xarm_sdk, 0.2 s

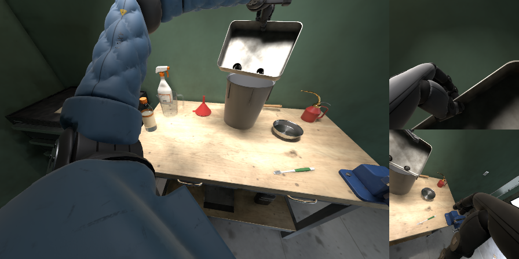R 363 53 548, 0 0 -100, 100 0 0, 96, tips 17 -13 122, 29 106 124, 6 107 125, -18 107 121. L 712 441 492, 60 24 -76, -71 -28 -64, 0, tips 19 -31 124, 23 -43 113, 6 -45 115, -13 -47 115. Camera 97 70 510, 45 61 -65, 81 -59 0
right.set_servo_cartesian([363.0, 52.8, 548.1, -179.9, 0.1, 89.9])
right.set_gripper_position(850)
right.move_thumb(16.8, -12.7, 121.9)
right.move_index(29.1, 105.9, 123.5)
right.move_middle(5.6, 107.0, 124.6)
right.move_ring(-18.0, 106.8, 121.1)
left.set_servo_cartesian([712.2, 440.6, 492.1, -139.9, 0.2, -68.7])
left.set_gripper_position(0)
left.move_thumb(18.9, -30.6, 124.2)
left.move_index(23.4, -43.2, 113.5)
left.move_middle(5.6, -45.1, 114.8)
left.move_ring(-12.7, -46.8, 114.5)

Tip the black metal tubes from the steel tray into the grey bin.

right.set_servo_cartesian([362.9, 52.8, 548.1, -179.9, 0.0, 89.9])
left.set_servo_cartesian([716.0, 443.8, 498.8, -137.3, 0.1, -68.7])
left.move_thumb(22.4, -53.9, 116.4)
left.move_index(22.4, -33.6, 106.7)
left.move_middle(5.6, -42.1, 113.2)
left.move_ring(-12.5, -46.8, 114.6)
